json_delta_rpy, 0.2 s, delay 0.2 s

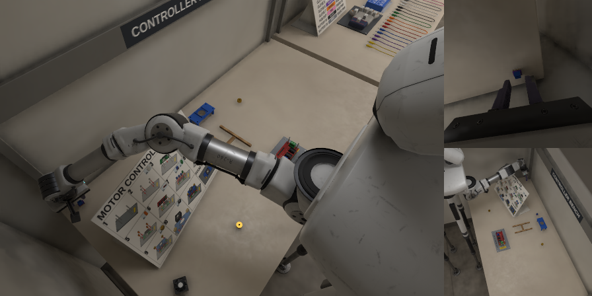R 858 349 51, 31 -3 -95, 9 100 0, 30. Base. Camera 260 314 900, 34 -45 -83, -77 -63 2

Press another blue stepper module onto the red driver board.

{"arm": {"position": {"x": -0.1, "y": 0.0, "z": -4.1}}}
